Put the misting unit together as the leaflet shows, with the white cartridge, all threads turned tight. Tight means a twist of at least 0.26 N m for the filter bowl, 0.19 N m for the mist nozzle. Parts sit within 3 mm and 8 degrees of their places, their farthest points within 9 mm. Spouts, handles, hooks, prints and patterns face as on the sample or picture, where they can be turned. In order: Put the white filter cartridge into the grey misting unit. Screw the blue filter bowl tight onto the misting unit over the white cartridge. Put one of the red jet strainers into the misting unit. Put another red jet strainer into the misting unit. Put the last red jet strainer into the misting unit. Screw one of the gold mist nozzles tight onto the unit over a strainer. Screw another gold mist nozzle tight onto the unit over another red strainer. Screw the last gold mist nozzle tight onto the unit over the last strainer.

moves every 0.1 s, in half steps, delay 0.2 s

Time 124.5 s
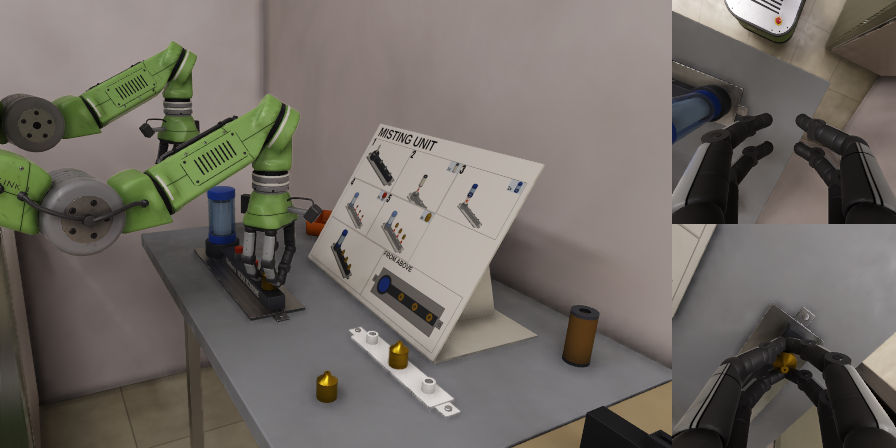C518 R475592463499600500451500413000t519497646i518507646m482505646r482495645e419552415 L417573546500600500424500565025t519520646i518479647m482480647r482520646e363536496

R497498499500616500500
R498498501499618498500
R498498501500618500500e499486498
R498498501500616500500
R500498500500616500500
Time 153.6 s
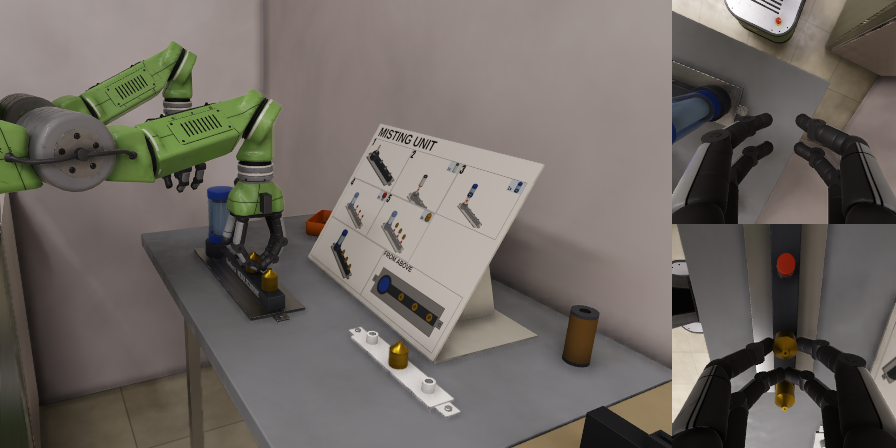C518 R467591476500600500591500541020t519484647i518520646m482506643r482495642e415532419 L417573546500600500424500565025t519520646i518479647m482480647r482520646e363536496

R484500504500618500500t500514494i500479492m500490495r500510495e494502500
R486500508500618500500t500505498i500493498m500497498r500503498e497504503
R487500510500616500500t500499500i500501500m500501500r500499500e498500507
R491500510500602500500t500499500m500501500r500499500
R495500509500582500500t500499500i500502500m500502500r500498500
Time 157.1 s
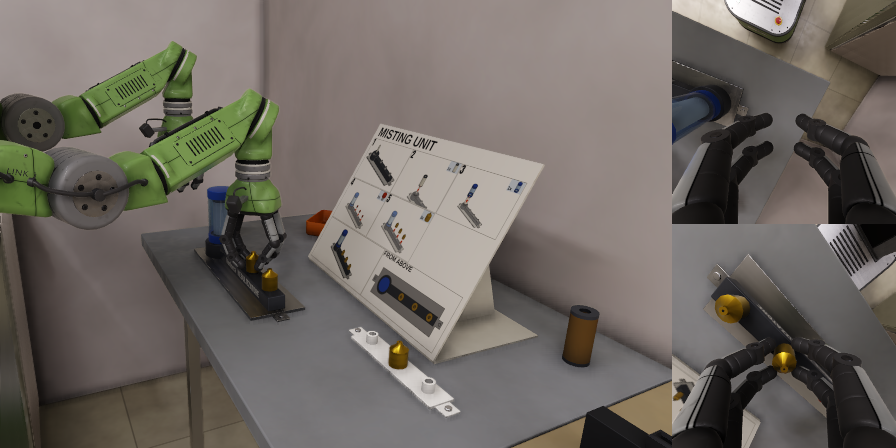C518 R466591480500600500401500512016t519484647i518516647m482516647r482484647e417546423 L417573546500600500424500565025t519520646i518479647m482480647r482520646e363536496

R499498498500384500500
R499498498500384500500t500503500i500497500m500497500r500503500
R499500498500382500500t500505500i500495500m500495500r500505500
R497500499503386501500t500505500i500495500m500495500
R497498499500400500500t500505500i500495500m500495500r500505500
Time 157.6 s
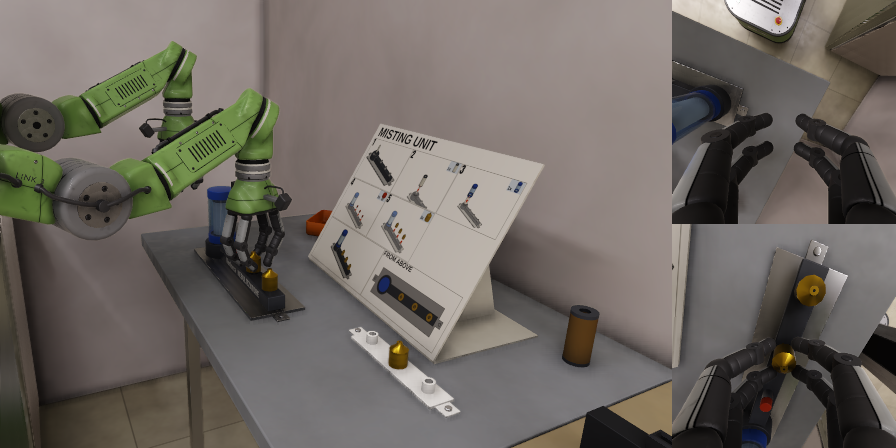C518 R466591480500600499442500418015t519484647i518516647m482516647r482484647e418550424 L417573546500600500424500565025t519520646i518479647m482480647r482520646e363536496

R499498496500420500500t500505500i500494500m500495500r500505500
R499498496500454500500t500505500i500495500m500495500r500505500
R499498498500484500500t500501500i500494500m500495500r500505500
Rt500503499i500495498m500496498r500505498
Rt500509495i500487493m500487493r500513493
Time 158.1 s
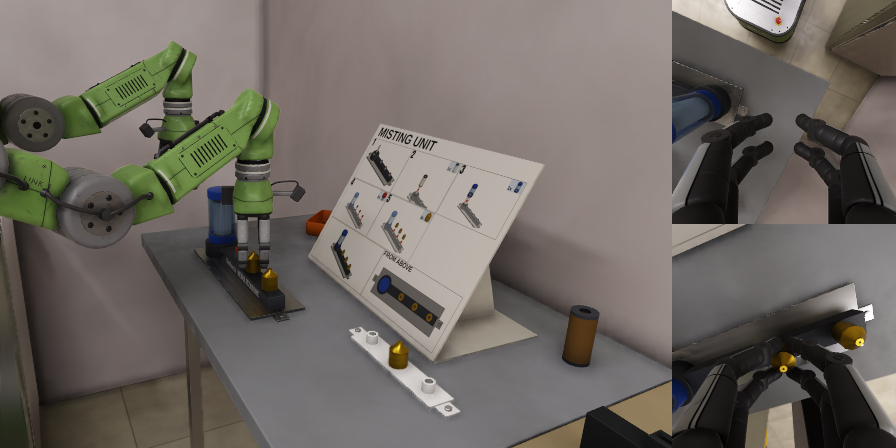C518 R466591480500600500518500402001t519492647i518508647m482509647r482490647e418553424 L417573546500600500424500565025t519520646i518479647m482480647r482520646e363536496

R499500498502506499500t500512494i500482490m500483491r500517491
R499498498502532499500t500512494m500483491r500517491
R499496498500562500500m500484492r500516492
R499498498500590500500
R499498498500608500500t499512495i500482491m500483492r500517492
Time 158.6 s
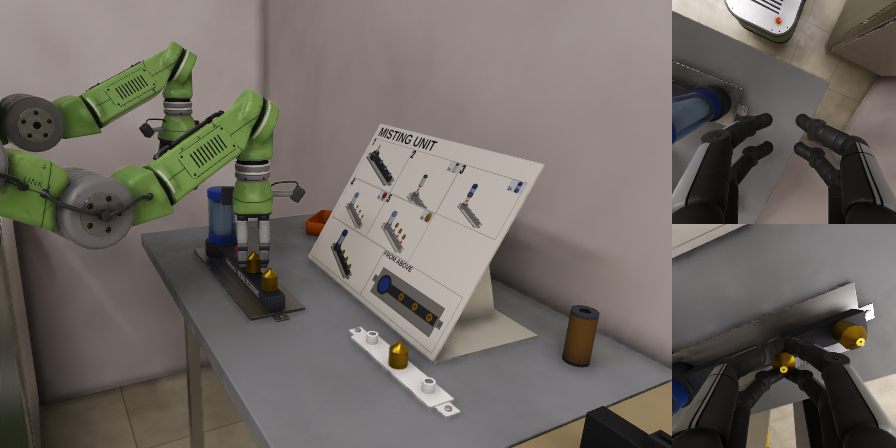C518 R466591480500600500510500400000t519494646i518506646m482506645r482494646e418553424 L417573546500600500424500565025t519520646i518479647m482480647r482520646e363536496

R499498498500614500500t499513493i500480489m500481490r500519490
R499498498500616500500t499515493i500478488m500479489r500521489e500488500
R499498498500618500500t499515492i500477487m500478488r500522488
R499498498500618500500r500521488
R499498498500618500500
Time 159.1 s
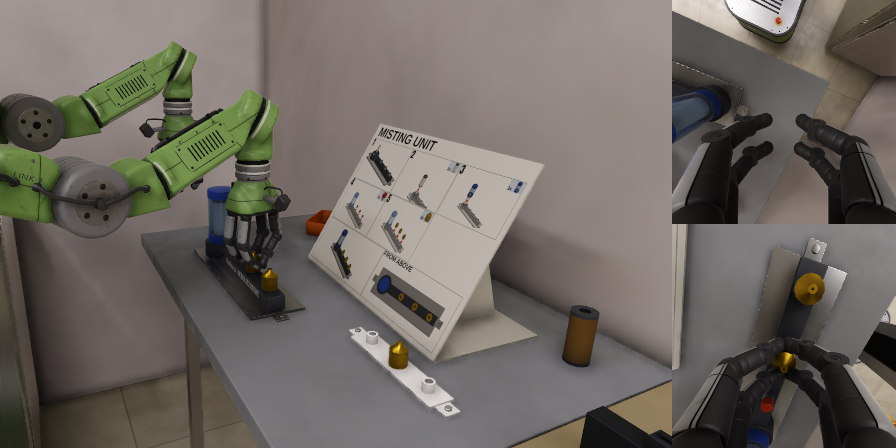C518 R466591480500600500425500434000t519495646i518505646m482506646r482495645e417549423 L417573546500600500424500565025t519520646i518479647m482480647r482520646e363536496

R499498496500616500500
R499498496500616500500t500515492
R499498498500618500500
R499498498500618500500e500486500
R499498498500618500500
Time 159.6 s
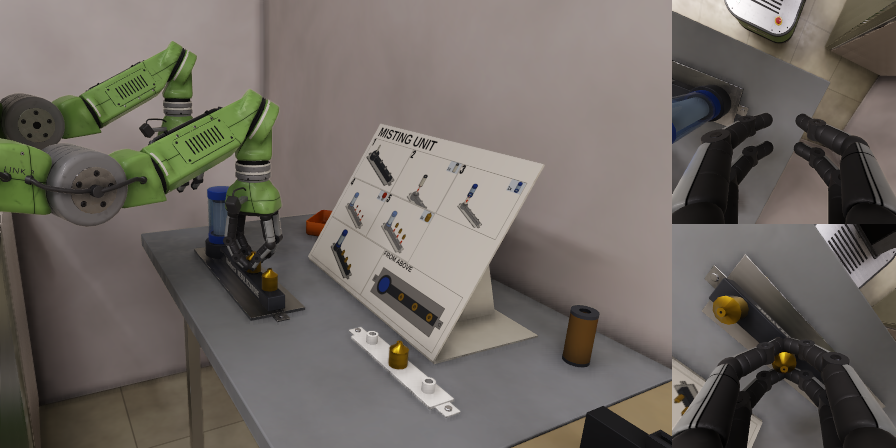C518 R466592480500600500406500535000t519495646i518505646m482506646r482495645e417544422 L417573546500600500424500565025t519520646i518479647m482480647r482520646e363536496

R499498498500616500500
R499498496500616500500
R499498498500616500500
R499498498500618500500
R499496496500616500500e500486500
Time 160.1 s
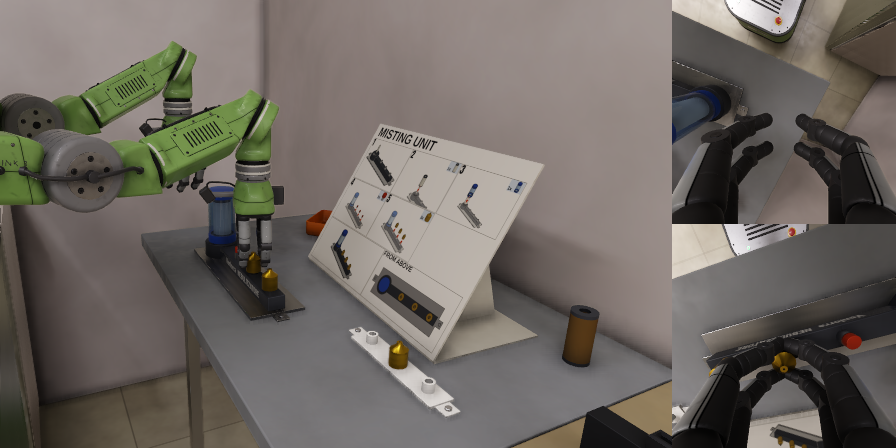C518 R466592480500600500487500599000t519495646i518505646m482506645r482495645e416539422 L417573546500600500424500565025t519520646i518479647m482480647r482520646e363536496

R499498496500618500500
R499498498500616500500
R499498498500616500500
R499498498500618500500
R499498498500618500500
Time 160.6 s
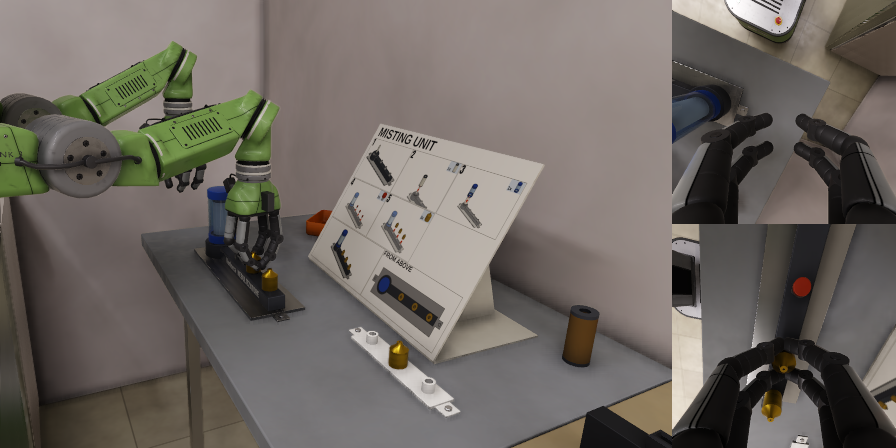C518 R466592480500600500581501559000t519495646i518505646m482506645r482495645e416535421 L417573546500600500424500565025t519520646i518479647m482480647r482520646e363536496

R499498498499616498500e499488498
R499498498499616498500e499498498
R499498498500618500500
R499498498502614499500e500494500
R499498498502600499500t499509495i500485492m500485492r500514492e500502500
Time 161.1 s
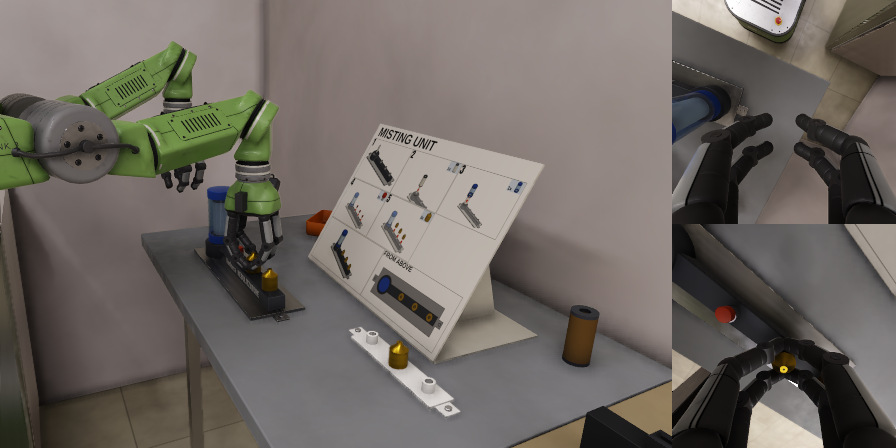C518 R466592480500600500590500457000t519495646i518505646m482506645r482495645e416531421 L417573546500600500424500565025t519520646i518479647m482480647r482520646e363536496

R499498498500580500500t499498499i500500498m500500498r500500498
R499498498500546500500t499490501i500510501m500510501r500490501
R499496498500518500500t500490501i500511501m500511501r500489501
Rt500491501i500511501r500489502e501506502 Le503498501
Rm500505501r500493501
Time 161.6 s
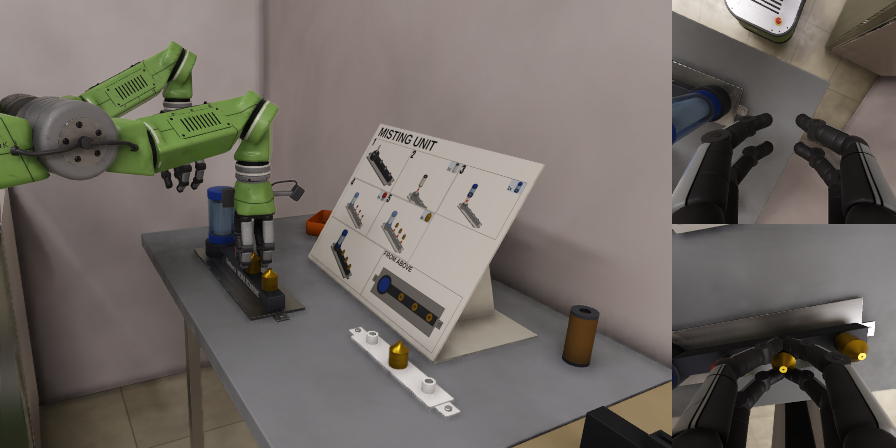C518 R466592480500600500532500405000t519492645i518507645m482508645r482493645e416529421 L417573546500600500424500565025t519520646i518479647m482480647r482520646e363536496

Rt500499500i500502500r500498500
R499500498500494500500
R497500499500468500500r500501500
R497498499500438500500
R499498496500410500500
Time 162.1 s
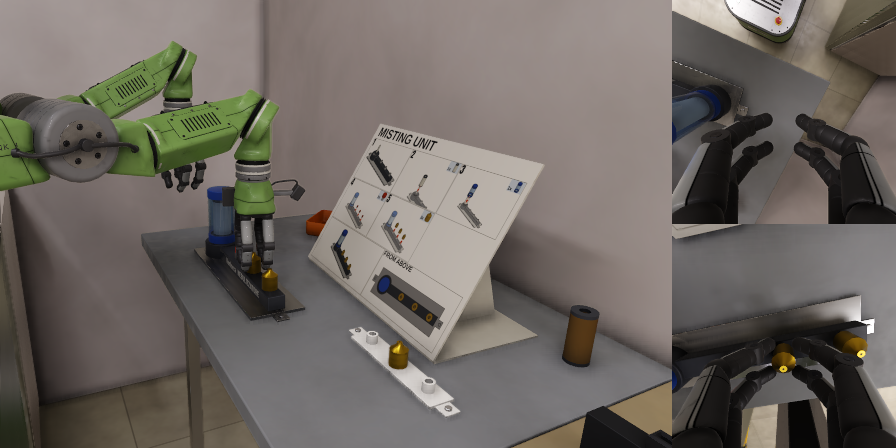C518 R466592480500600500532500405018t519483647i518517646m482517647r482483646e416530421 L417573546500600500424500565025t519520646i518479647m482480647r482520646e363536496

R499500496500392500500
R499500498502386499500
R499500498502384499500
R499498498500384500500
R499498498500384500500
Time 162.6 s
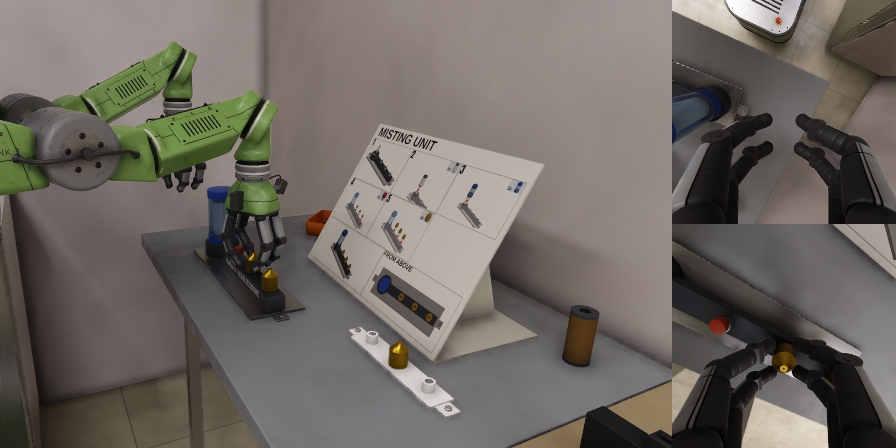C518 R466592480500600500591500458017t519484647i518517646m482517647r482483647e416533421 L417573546500600500424500565025t519520646i518479647m482480647r482520646e363536496

R499498498500384500500
R499500498500384500500
R499498498500384500500
R497498499500382500500
R499500496500384500500
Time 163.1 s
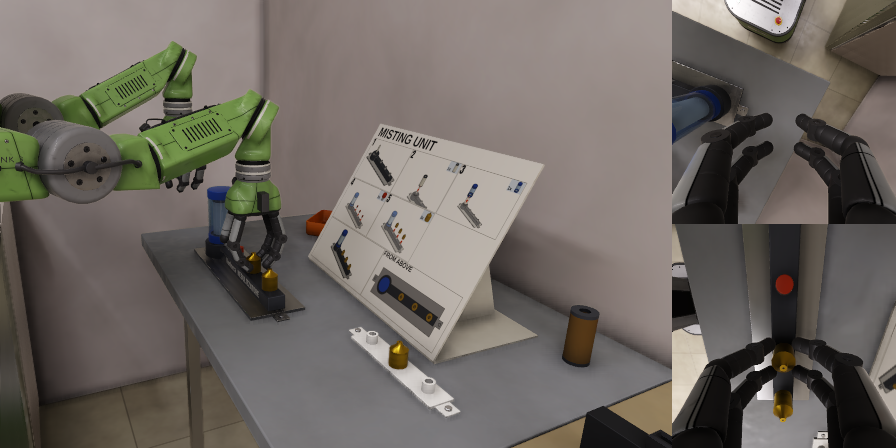C518 R466591480500600500580500560017t519484647i518517646m482517647r482483647e416537421 L417573546500600500424500565025t519520646i518479647m482480647r482520646e363536496

R499500498500382500500
R499498498500382500500
R499498498500384500500
R499500498500384500500
R499500496500384500500
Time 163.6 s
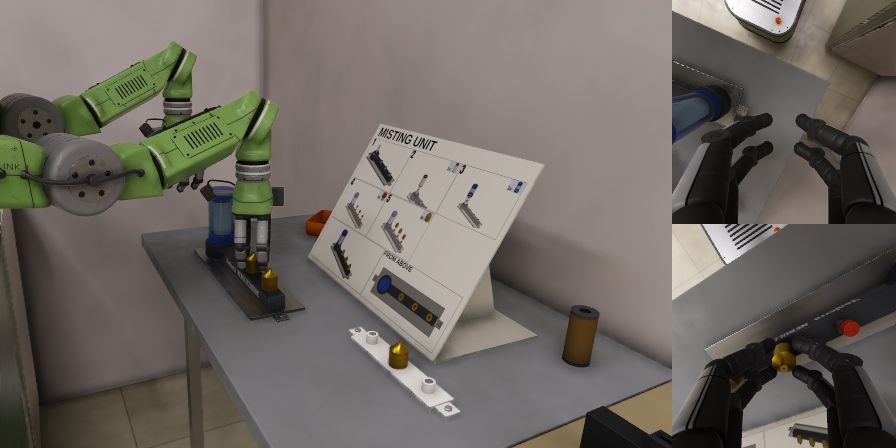C518 R466591480500600500485500599017t519484647i518517646m482517647r482483647e416542422 L417573546500600500424500565025t519520646i518479647m482480647r482520646e363536496

R497498497500384500500
R499498498500384500500
R499498498500384500500
R499498498500384500500
R497498499500384500500
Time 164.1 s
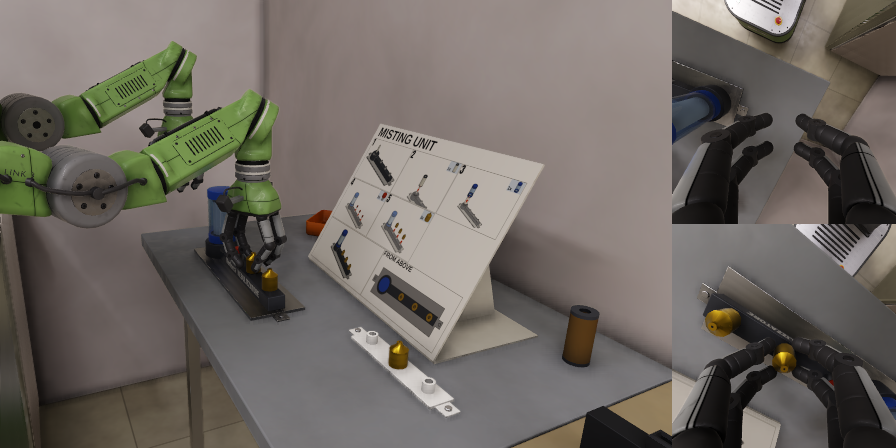C518 R466591480500600500406500534017t519484647i518517646m482517647r482483647e417546423 L417573546500600500424500565025t519520646i518479647m482480647r482520646e363536496

R499500498500384500500
R499500498500384500500
R499498496500384500500t500503500i500498500m500497500r500503500
R497498497500384500500t500505500i500495500m500495500r500505500
R499498498502386499500t500505500m500495500r500505500
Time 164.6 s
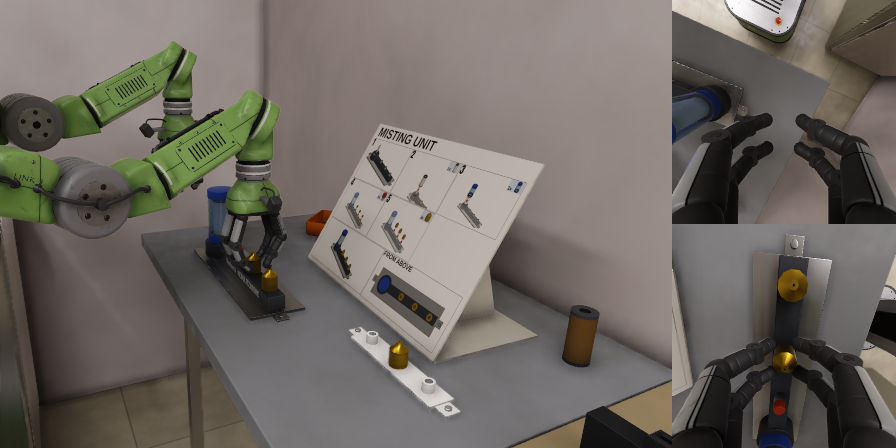C518 R466592480500600500425500434017t519484647i518517646m482517647r482483647e418550423 L417573546500600500424500565025t519520646i518479647m482480647r482520646e363536496

R499500498500400500500t500505500i500495500m500495500r500505500
R499500498500420500500t500505500i500495500m500495500r500505500
R499498498500456500500t500505500i500495500m500495500r500505500
R499498496500484500500t500505500i500495500m500494500r500505500
Rt500504500i500495500m500495500r500501500
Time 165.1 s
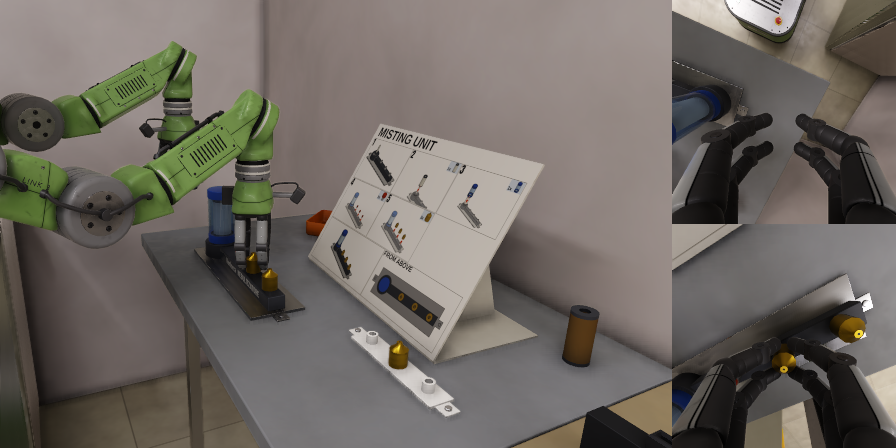C518 R466592480500600500509500400004t519491647i518511647m482511647r482490647e418553424 L417573546500600500424500565025t519520646i518479647m482480647r482520646e363536496

Rt500503498i500495498m500494497r500506497
R499500498500506500500t500508496i500488494m500488494r500513494
R499500498500532500500t500512493i500483490m500483490r500519490
R499498498500562500500t500513494i500482491m500482491r500519491
R499498498502590499500
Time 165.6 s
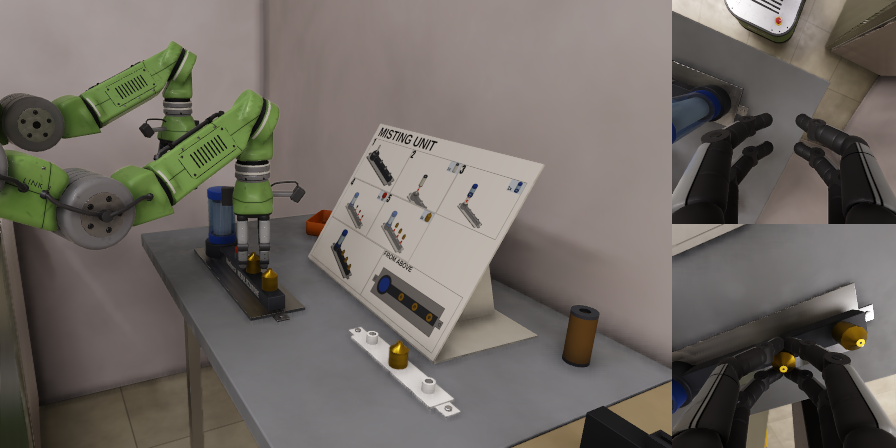C518 R466592480500600500515500401000t519494646i518507647m482506646r482492647e418553424 L417573546500600500424500565025t519520646i518479647m482480647r482520646e363536496

R499496498502608499500t499513494i500482491m500482491r500519491
R499496498500614500500t499514493i500480489m500480489r500521489
R499498498500616500500t499515492i500477488m500478488r500523488
R499498498500616500500t499516492i500476487m500477487r500524487
R499498498500618500500
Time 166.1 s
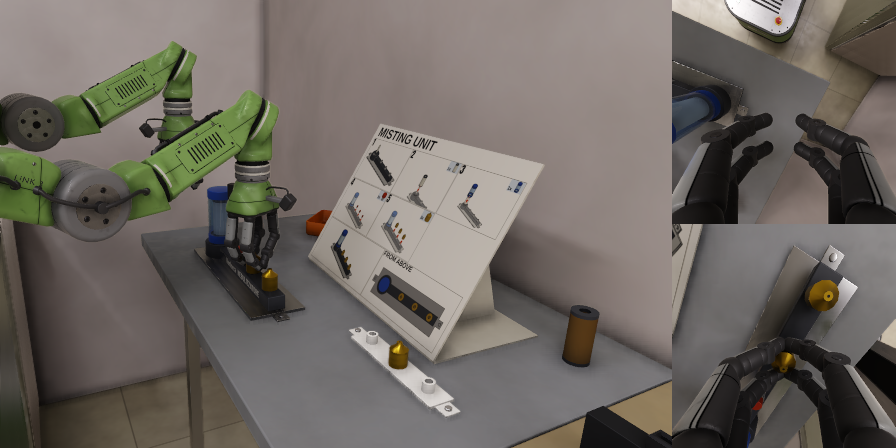C518 R466592480500600500438500421000t519496646i518506646m482505646r482494646e417550423 L417573546500600500424500565025t519520646i518479647m482480647r482520646e363536496

R499498498500618500500
R499498498500616500500
R499498498500616500500t499516491
R499498498500616500500
R499498498500616500500
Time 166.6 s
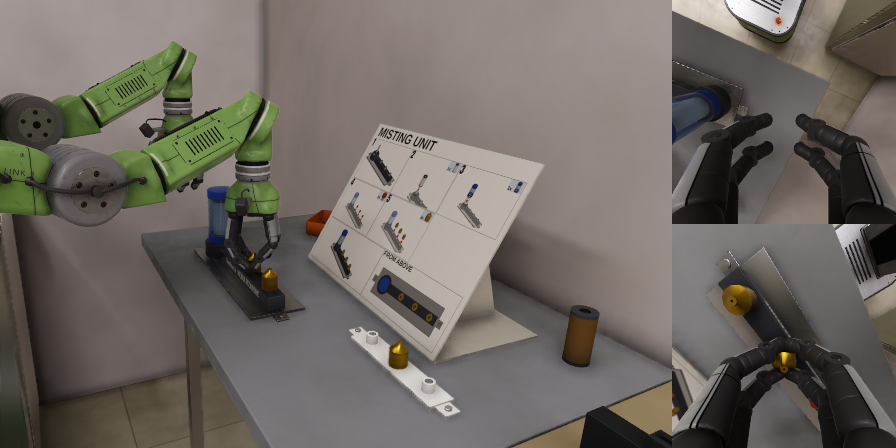C518 R466592480500600500401500517000t519496646i518506646m482505646r482495646e417544422 L417573546500600500424500565025t519520646i518479647m482480647r482520646e363536496

R499498496500616500500
R499498498500616500500
R499498498500618500500
R499498498500618500500
R499498498500616500500
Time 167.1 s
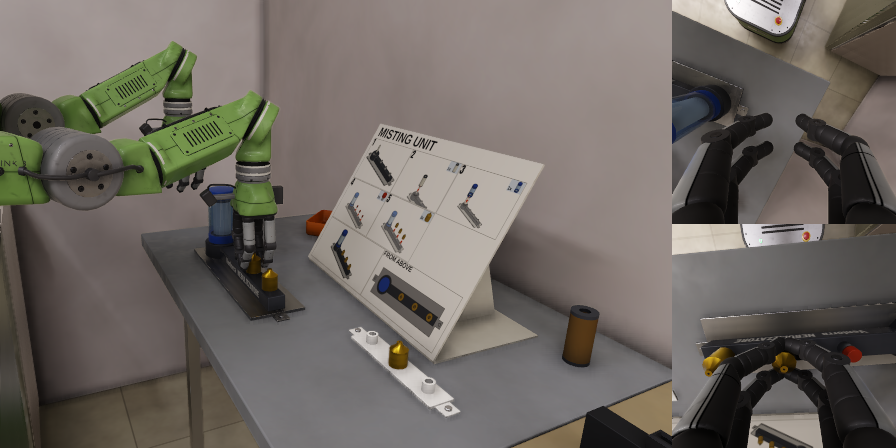C518 R466592480500600500467500594000t519496646i518506646m482505646r482495646e416539422 L417573546500600500424500565025t519520646i518479647m482480647r482520646e363536496

R499498498500616500500
R499498496500616500500
R499498496500616500500
R499498498499618498500
R499498498499618498500
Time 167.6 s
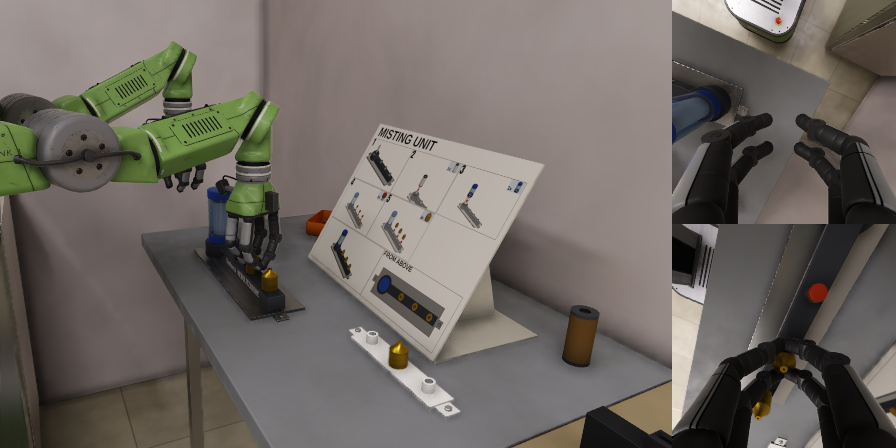C518 R466592480499600500567501574000t519496646i518506646m482505646r482495646e416533421 L417573546500600500424500565025t519520646i518479647m482480647r482520646e363536496

R499498498502618499500
R499498498502616499500
R499498498500616500500
R499498498500616500500
R499498498500614500500i500477487r500523487
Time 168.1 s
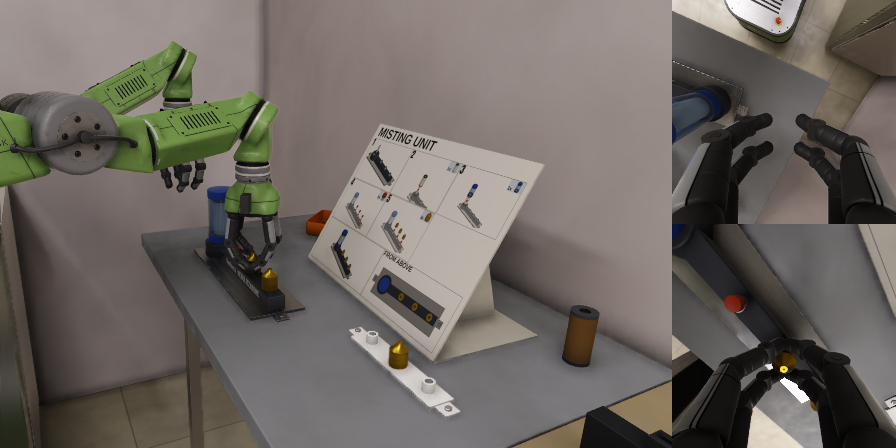C518 R466592480500600500597500476000t519496646i518506646m482505646r482495646e416527421 L417573546500600500424500565025t519520646i518479647m482480647r482520646e363536496

R499498498500600500500t500509494i500484491m500485491r500516491
R499498498500580500500t500497499i500499498m500499498r500501498
R499498498500546500500t499489500i500509500m500510500r500490500
R499496498500518500500t499489501i500510501m500511501r500489501
R499496498t499491501i500510501r500490501
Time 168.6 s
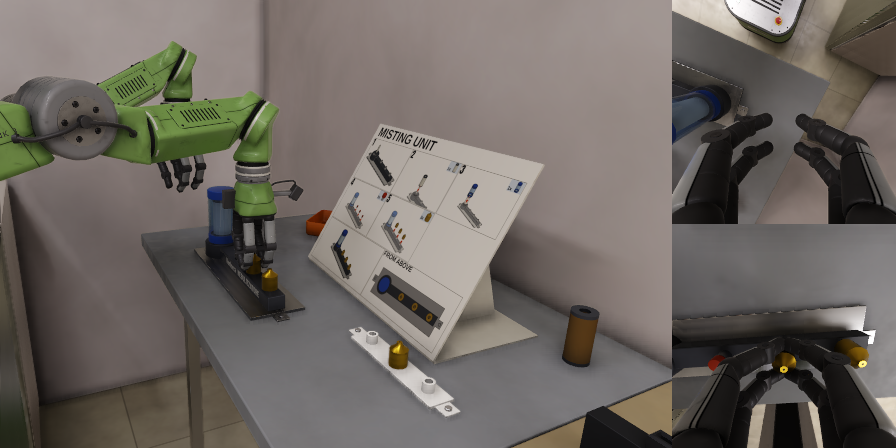C518 R466592480500600500537500407000t519495646i518506646m482506646r482494646e416523421 L417573546500600500424500565025t519520646i518479647m482480647r482520646e363536496

Rt500496501m500506501r500494501
R499500496500494500500i500502500m500502500r500498500
R499500496500468500500
R499500498500438500500
R497498499502412499500
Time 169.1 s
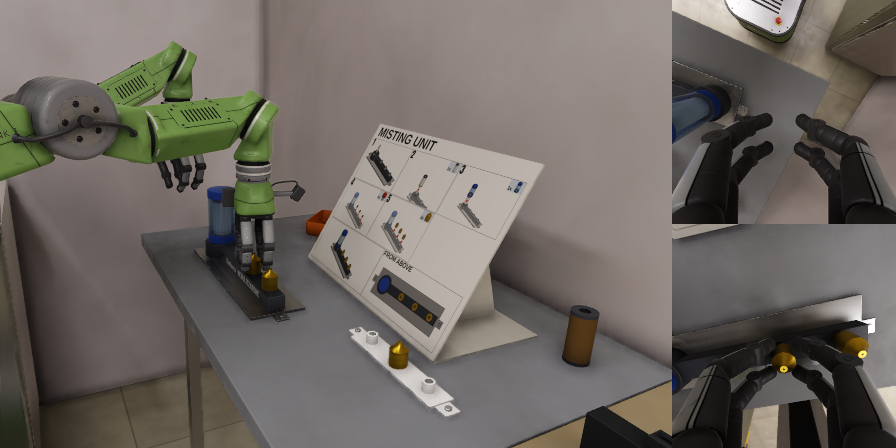C518 R466592480500600500531500405018t518483647i518517646m482517647r482483647e416523421 L417573546500600500424500565025t519520646i518479647m482480647r482520646e363536496

R497498499502394499500
R499500496500386500500
R499500498500384500500
R499500498500386500500
R499498498500386500500
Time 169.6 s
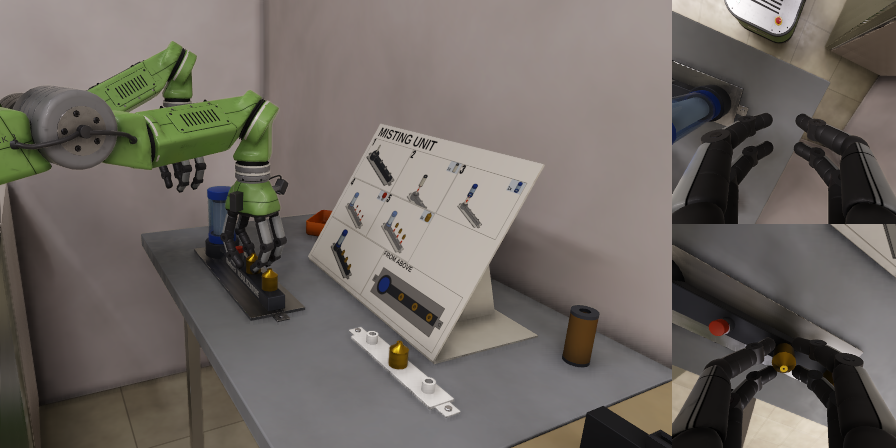C518 R466592480500600500590500457018t518483647i518517646m482517646r482483646e416527421 L417573546500600500424500565025t519520646i518479647m482480647r482520646e363536496

R499498496500384500500
R499498498500384500500
R499500498500386500500
R499498498500386500500
R499498498500384500500
